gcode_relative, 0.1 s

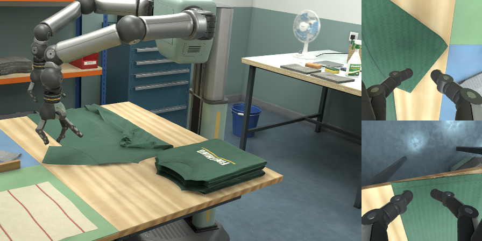R 629 -248 74, -2 -1 -100, -99 -17 2, 27, tips 0 -23 145, 23 102 129, 0 22 147, -23 103 129. L 664 274 74, 0 0 -100, 98 19 0, 27, tips 0 24 145, 23 -100 131, 0 -21 147, -23 -103 129. Base. Camera 941 1942 733, -41 -86 -32, -91 40 8

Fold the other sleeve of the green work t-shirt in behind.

T1 G91 G1 X7.9 Y7.0 Z-4.9 A0.3 B0.2 C1.2 S27.1
T2 G91 G1 X2.7 Y8.7 Z-5.1 A0.0 B0.0 C0.6 S27.5
